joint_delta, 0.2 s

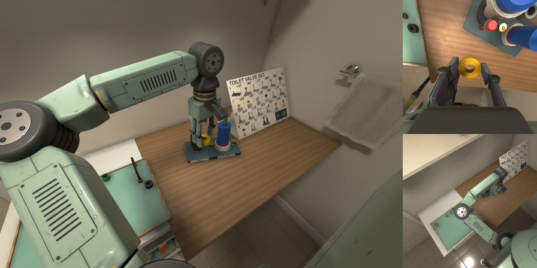R joints -22 113 72 108 62 99 82, 561 -259 995, -1 1 -100, 11 -99 -1, 44. Torso joints 602. Base. Camera 229 -44 1341, 65 -40 -64, -52 -85 0

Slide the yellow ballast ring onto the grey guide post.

R585518527403509512513495 B500500500
